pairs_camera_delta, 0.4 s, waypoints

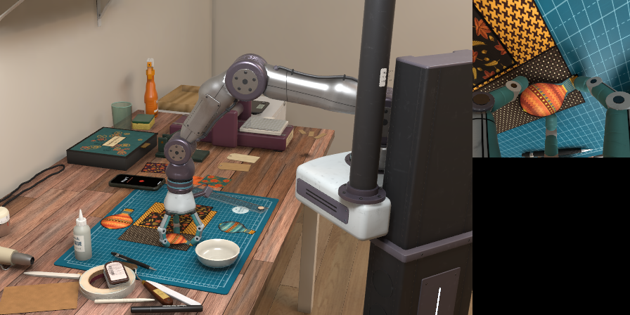R -136 192 1554, -4 93 36, 24 36 -90, 58, tips 0 -36 123, 31 18 122, -31 18 123. Camera 743, 2 -94 -35

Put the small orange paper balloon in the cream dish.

position x=+6 y=-40 z=-19 rotation rx=+0.1 ry=+0.0 rz=+0.2 grip=-5 thumb thumb_x=+0 thumb_y=+2 thumb_z=+0 index index_x=-3 index_y=-2 index_z=+0 middle middle_x=+3 middle_y=-1 middle_z=+0
